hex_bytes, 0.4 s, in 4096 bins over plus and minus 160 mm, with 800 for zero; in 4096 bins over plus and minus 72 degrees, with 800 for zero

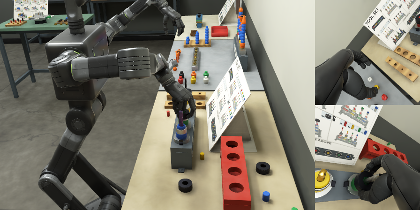R 62 666 1198, -2 100 1, 84 2 -55, 43, tips 14 16 125, 23 74 125, 6 74 125, -10 43 56, -22 42 51. L 50 491 1758, 0 100 0, -88 0 47, 57, tips 15 -11 124, 24 -83 126, 6 -83 125, -10 -40 66, -22 -40 59. Base. Camera 832, -3 46 89, 100 7 0

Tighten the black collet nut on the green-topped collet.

7FB7F48047FF7FF9D9B528077EA8057FF80F80280080E8018008008008008008008027F9800800800800684800800800800800800800800800800800800800800800800800800
